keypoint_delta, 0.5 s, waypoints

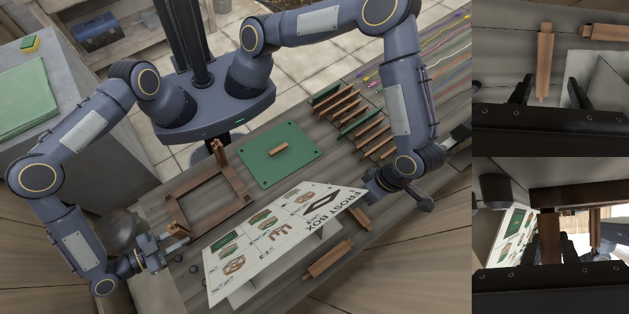R -223 704 108, 81 27 52, -54 0 84, 29. L 312 677 194, -17 98 -10, -84 -19 -51, 55. Base. Camera 777, -8 88 46, 100 9 0

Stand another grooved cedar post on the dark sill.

R500512501485500523515500476 L500500500 B500500500
